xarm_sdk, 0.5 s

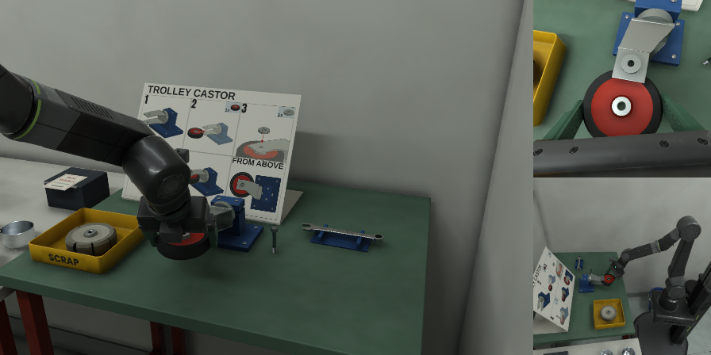R 514 2 70, 49 27 -83, 48 -88 0, 99. Base. Camera -78 -539 518, 79 48 -38, 52 -85 0
arm.set_servo_cartesian([514.5, 2.2, 70.2, 179.8, -33.9, 28.9])
arm.set_gripper_position(766)
base.move(0.0, 0.0, 0.0)

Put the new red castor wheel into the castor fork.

arm.set_servo_cartesian([525.1, 3.4, 69.8, 179.8, -33.9, 29.0])
arm.set_gripper_position(689)
base.move(0.0, 0.1, 0.0)
